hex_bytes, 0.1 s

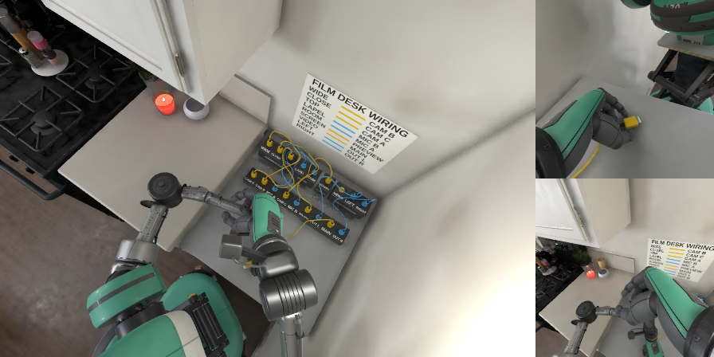R -27 522 137, -61 74 27, 41 0 91, 10, tips 15 29 124, 15 65 126, 6 43 74, -10 40 66, -22 39 59. L 25 1006 57, -28 96 -9, -28 1 96, 15, tips 14 -26 124, 15 -68 126, 7 -43 74, -10 -40 66, -21 -39 59. Base. Camera 1028, 8 93 36, 100 -8 0

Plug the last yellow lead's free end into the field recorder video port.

800800800800800800E5A8008008008008008008008008008008008008008008007F37FD7FF800800800D81800800800800800800800800800800800800800800800800800800
